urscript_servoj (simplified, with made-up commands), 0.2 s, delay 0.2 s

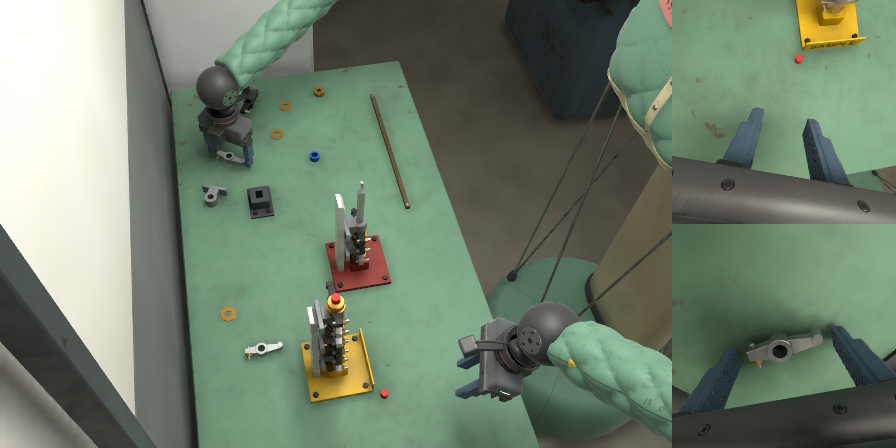R joints 61 40 -82 70 72 -72 -20, 886 -342 782, 0 0 -100, -79 62 0, 90. L joints 99 74 -134 133 43 -47 -123, 565 349 940, 39 -15 -91, -35 -94 0, 40. Torso joints 821. Base. Camera 856 728 1981, -12 -56 -82, -98 20 0
right: servoj([1.0629, 0.6912, -1.4343, 1.2185, 1.2634, -1.2519, -0.3574])
right: rq_move(47)
left: servoj([1.7345, 1.2913, -2.3433, 2.3149, 0.7435, -0.8121, -2.1437])
left: rq_move(162)
set_torso([0.821])
set_base([0.000, 0.000, 0.0000])

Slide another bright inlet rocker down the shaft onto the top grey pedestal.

right: servoj([1.0552, 0.6848, -1.4339, 1.2069, 1.2596, -1.2433, -0.3607])
set_base([0.000, 0.000, 0.0006])
